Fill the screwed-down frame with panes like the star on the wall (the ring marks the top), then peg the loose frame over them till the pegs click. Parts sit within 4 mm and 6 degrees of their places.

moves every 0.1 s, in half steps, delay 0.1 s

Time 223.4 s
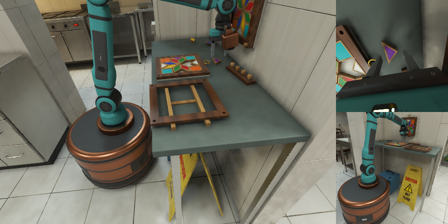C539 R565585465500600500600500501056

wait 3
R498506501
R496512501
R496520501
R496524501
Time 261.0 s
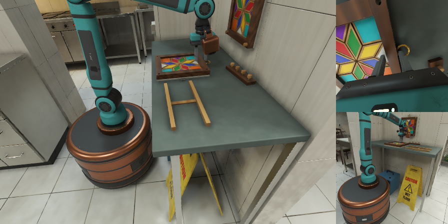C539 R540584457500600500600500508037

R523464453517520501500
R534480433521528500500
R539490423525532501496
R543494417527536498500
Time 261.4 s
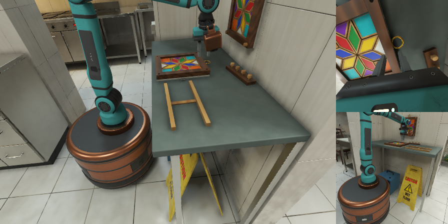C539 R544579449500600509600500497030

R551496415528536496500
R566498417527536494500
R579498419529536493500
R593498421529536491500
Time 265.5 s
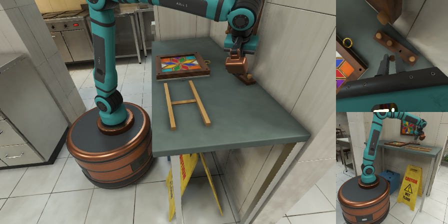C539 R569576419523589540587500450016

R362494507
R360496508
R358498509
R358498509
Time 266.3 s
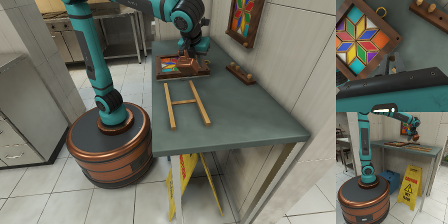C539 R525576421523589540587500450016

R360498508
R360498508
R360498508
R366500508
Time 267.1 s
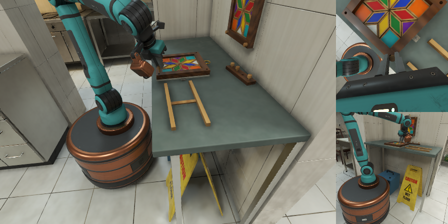C539 R487577423523589540587500450016

hold
hold
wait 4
R503498510
R508500519
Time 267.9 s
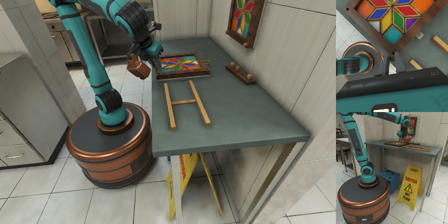C539 R486577423522589540587500451016

R511500522
R510502518
R506504513
R502506506
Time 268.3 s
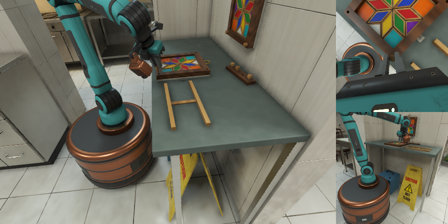C539 R488578426522589540587500451016

R499510503
R498512501
R498516501
R496520501
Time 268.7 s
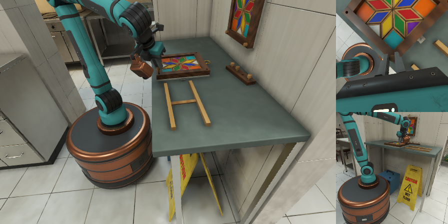C539 R488579427523589540587500451016

R496526501
R498532501
R498532501
R500528500
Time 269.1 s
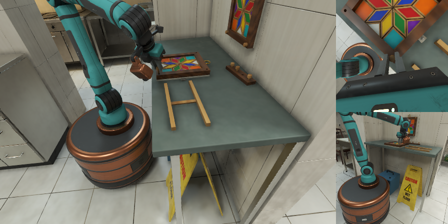C539 R488581427523589540587500451017

R499528503
hold
hold
R499514503
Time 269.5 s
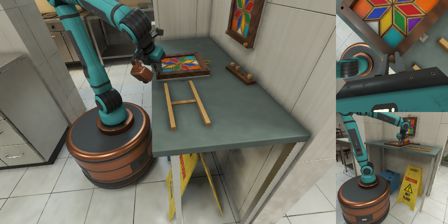C539 R487584426523589540587500450017

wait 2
R499506503
R499500503498500501510
R499500503498500501509
hold
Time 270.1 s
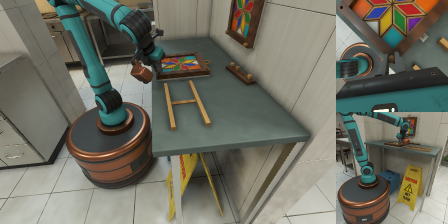C539 R488584427523589540587500450026

R498494501
R498492501
R498478501
R498464501
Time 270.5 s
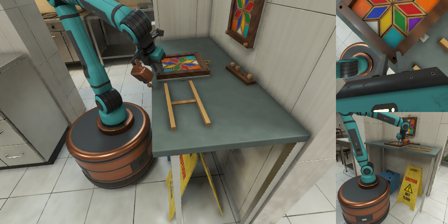C539 R488584427523589539587500450025

R498466501
R499478503
R501490502
hold
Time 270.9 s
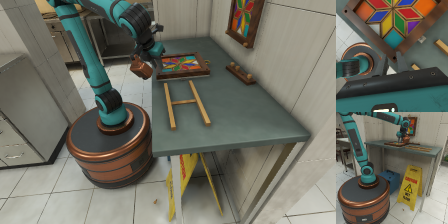C539 R488579427523589539587500450025

hold
R498498501500500500475
hold
hold
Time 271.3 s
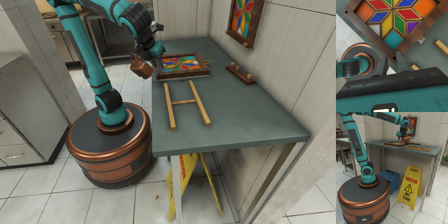C539 R488579427523589539587500450022

hold
hold
R498504501
R498510501
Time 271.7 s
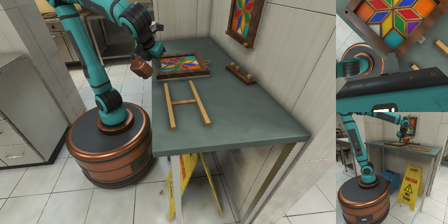C539 R488579427523589539587500450000

R498518501
R498520501
R498522501
R498520501
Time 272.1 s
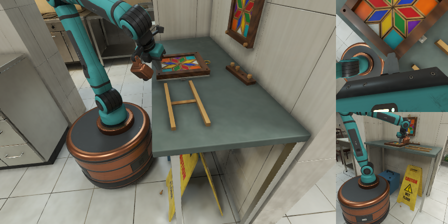C539 R488582427523589539587500450000

R498518501
R497516499
hold
hold
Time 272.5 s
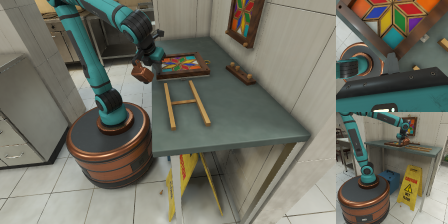C539 R488585427523589539587500450000

R498502501
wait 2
R498496501
R498490501
R495476497
R492464494501502502510
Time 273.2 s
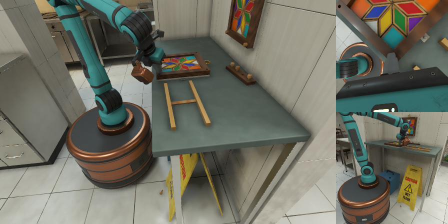C539 R488585427523589539587500450000

R481458481503504501507
R468458466504510505500
R449470445504516507505
R431480425505520509513
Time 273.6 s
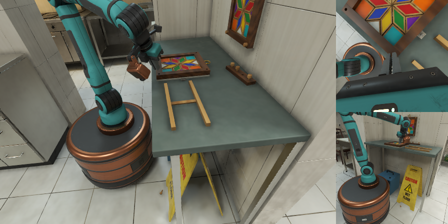C539 R484578422523589540584503447005

R415496409507524510500
R407506397508528512507
R402512392509530514500
R401514390509532514505
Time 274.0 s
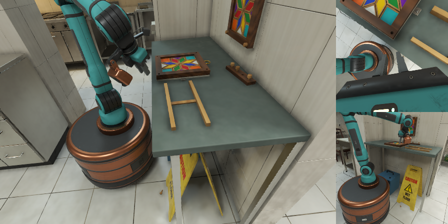C539 R470578407523588540576510435024

R405522396509532516500
R411532404511532515503
R426554416512534517500
R438572429514536517500
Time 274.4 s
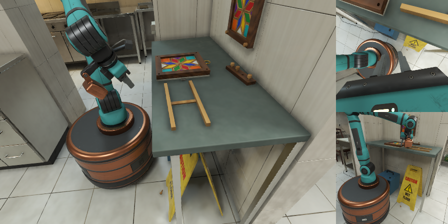C539 R456583391524588542562519424032

R453596443514540519500
R465614454517542520500
R474626462517544520500
R479630465519542519500
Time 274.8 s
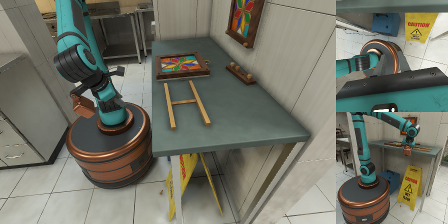C539 R450599383525586544540532414032

R479632467517542520500
R480632469519542521500
R480632469517542522500
R480632471519542521500
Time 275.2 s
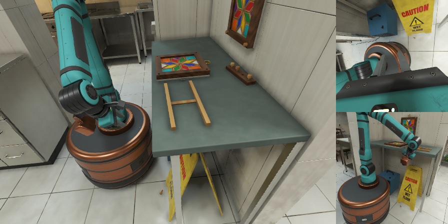C539 R447621377526584548516545412032

R483632472517542522500
R485632473520542523500
R489632478520542523500
R492632481520542523500
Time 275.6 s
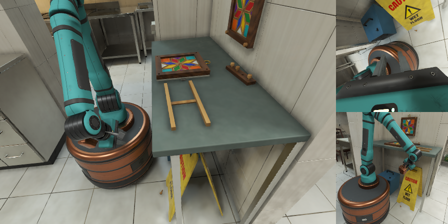C539 R445642373527582551489555417032

R496634489520542523500
R500632494520540523500
R505634496520540523500
R506632498520540523500
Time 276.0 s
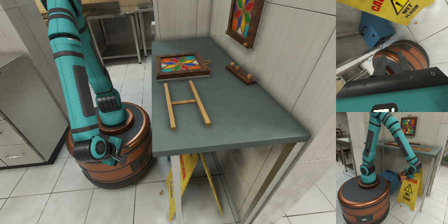C539 R445664371529579554464561429032

R506634498520540523500
R506632498522540524500
R506634498522540524500
R508632498522538524500
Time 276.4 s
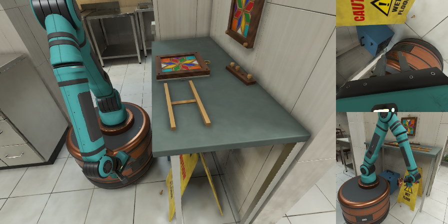C539 R446686370531576557442562448032

R506632498522538524500
R506632498523538526500
R506634498523538526500
R506634498523536526500
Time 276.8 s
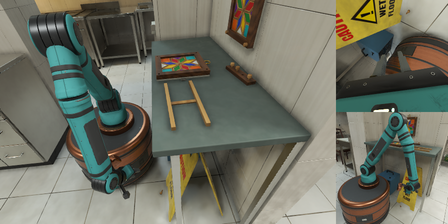C539 R447707370532573560425558470032

R508634500521536527500
R511634501521536527500
R514634506521536527500
R520634511521534527500
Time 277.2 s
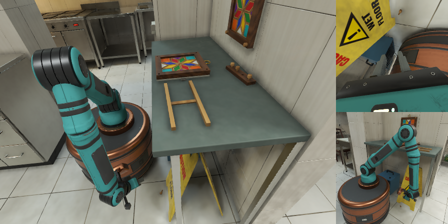C539 R449729370534570563413548493032

R526634517521532527500
R532634523521532527500
R538634528521532527500
R541634531520532525500
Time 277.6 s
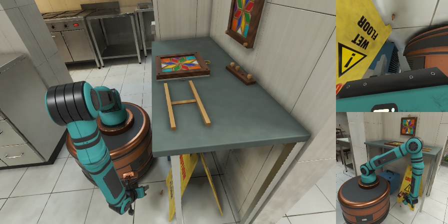C539 R454751373535568565407534514032

R543634531518530526500
R542632533518530526500
R542626533518528524500
R537618532515524522500
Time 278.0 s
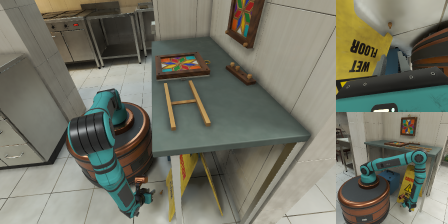C539 R461773378536565567407518532032

R533604532514520519500
R528590529511518515500
R523576528508514512500
R519566528505512511500
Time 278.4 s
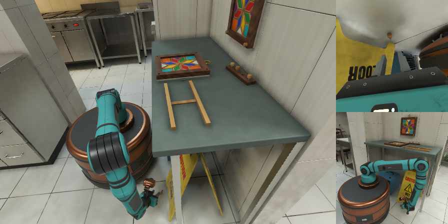C539 R466789383536564568410506543032

R516554524503510510500
R512544519502508508500
R510530513
R507520508
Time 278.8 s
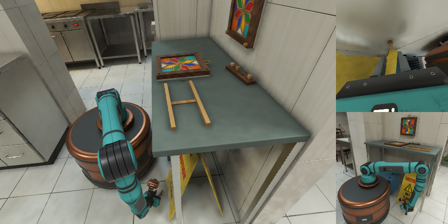C539 R468797386536564567412501547032

R504510505501502502500
hold
hold
hold
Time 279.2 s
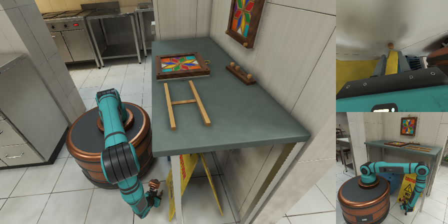C539 R469798387536564567412500548032

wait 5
R504506505
R505514509499498498500
R509524514
R509528514500496500500
R509530514500496500500
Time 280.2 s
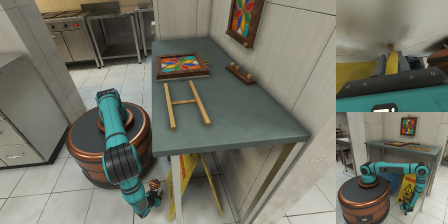C539 R470801388536564567412500547032

R507528515
R505524511
R503518510
R502512506
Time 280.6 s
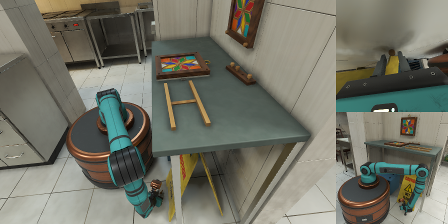C539 R471806390535564568411500546032

hold
hold
hold
R500498500500500500468
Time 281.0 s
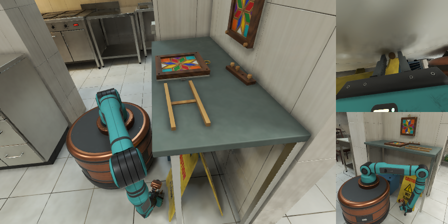C539 R471807391535564568411500546032

hold
hold
hold
R500494500
R500486500
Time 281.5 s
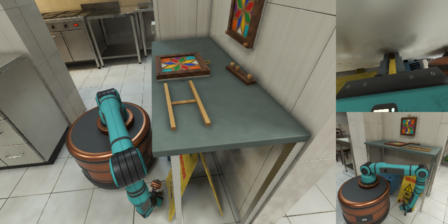C539 R471807391535564568411500546016

R499472496
R495456491
R490444482
R484436476
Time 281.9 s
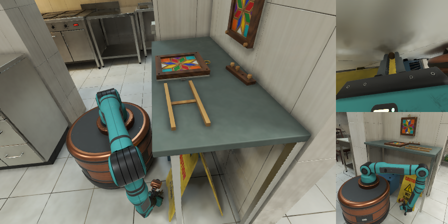C539 R470803390535564568411500546016

R483438474
R485448479
R489462485
hold
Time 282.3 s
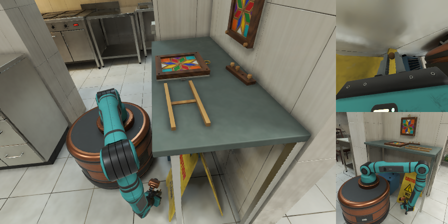C539 R468794386535564568411500546016

hold
R500496500
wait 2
R497488497499498498500
R495476491498496494500
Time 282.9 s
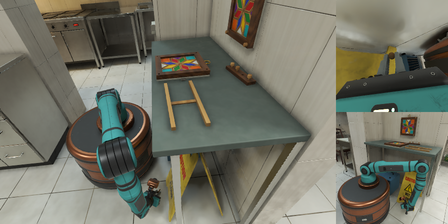C539 R468792386535564568411500546016

R488454481495492491500
R482432474492488488500
R475408468488484483500
R468390466487480479500
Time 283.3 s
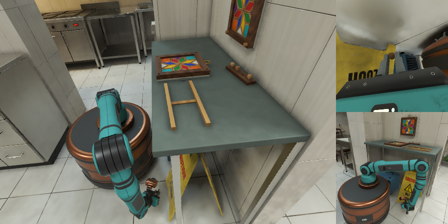C539 R466785383535565568409506541016

R462376464484478476500
R456370466481474472500
R454366466479474473500
R454364468478472471500
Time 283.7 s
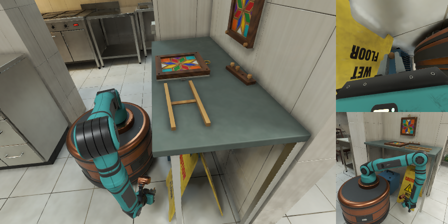C539 R461769377536566566407519531016

R454362468479472473500
R455362470479472473500
R459362475479472473500
R467360481477472472500
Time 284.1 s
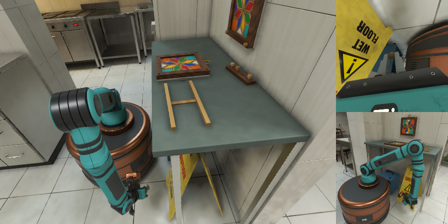C539 R452744372536568563408538511016

R476358489476470470500
R482354495476470470500
R485354500478468469500
R489352504478468469500
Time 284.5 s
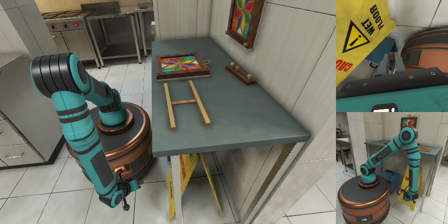C539 R448722370538571560416553490016

R491354505478468469500
R491352505477468472500
R491352505477468472500
R491352505477468472500
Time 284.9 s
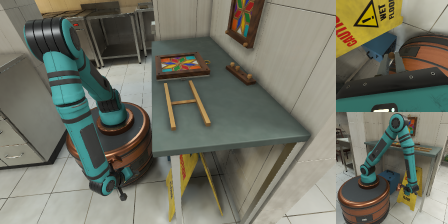C539 R447699370539572557429563469016

R491354505477468472500
R491354505477468472500
R491352505475466472500
R491352505475466472500
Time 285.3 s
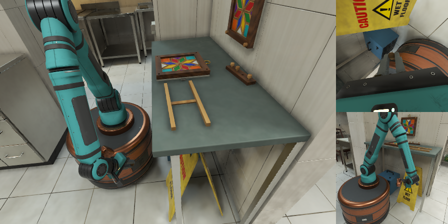C539 R446675371540574554446567449016

R492352507475466472500
R493354511475468472500
R498354515475470474500
R503356522475470474500
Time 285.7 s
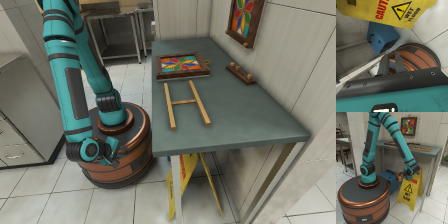C539 R444655371541575552465565433016

R508356531475472474500
R512358538475472474500
R513358542475474474500
R516360543476474476500
